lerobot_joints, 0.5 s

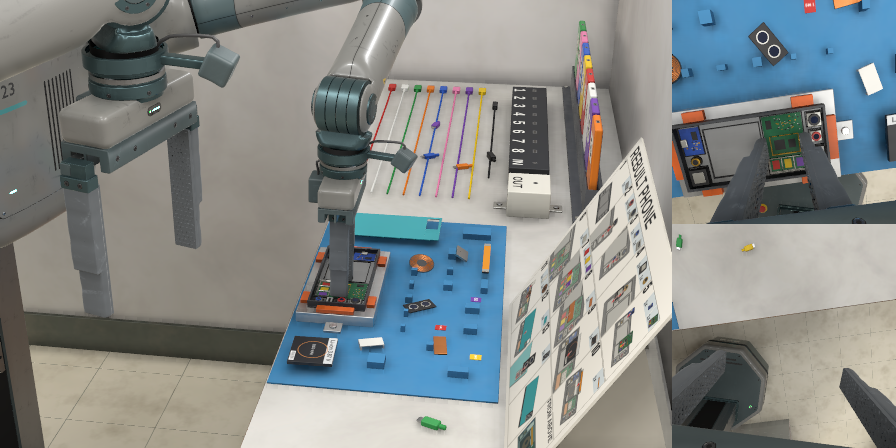R joints 120 54 -93 106 -66 106 -125, 523 -323 314, 0 0 -100, 0 -100 0, 128. L joints 106 39 -117 126 91 -69 99, 479 177 36, -2 -1 -100, 28 -96 0, 36. Torso joints 620. Base. Camera 1047 -1011 768, -39 81 -44, 90 43 -1
{"right_j1.pos": 120.3, "right_j2.pos": 54.2, "right_j3.pos": -92.8, "right_j4.pos": 106.2, "right_j5.pos": -66.4, "right_j6.pos": 105.7, "right_j7.pos": -125.1, "right_grip.pos": 100, "left_j1.pos": 105.8, "left_j2.pos": 39.3, "left_j3.pos": -116.6, "left_j4.pos": 125.7, "left_j5.pos": 91.5, "left_j6.pos": -69.4, "left_j7.pos": 99.3, "left_grip.pos": 28, "t1.pos": 620.0, "forward.pos": 0.0, "left.pos": 0.0, "turn_left.pos": 0.0}

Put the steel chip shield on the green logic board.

{"right_j1.pos": 120.3, "right_j2.pos": 54.2, "right_j3.pos": -92.8, "right_j4.pos": 106.2, "right_j5.pos": -66.5, "right_j6.pos": 105.7, "right_j7.pos": -125.0, "right_grip.pos": 100, "left_j1.pos": 106.8, "left_j2.pos": 44.3, "left_j3.pos": -117.0, "left_j4.pos": 119.2, "left_j5.pos": 97.9, "left_j6.pos": -71.1, "left_j7.pos": 86.2, "left_grip.pos": 28, "t1.pos": 620.3, "forward.pos": -0.1, "left.pos": 0.0, "turn_left.pos": 0.0}
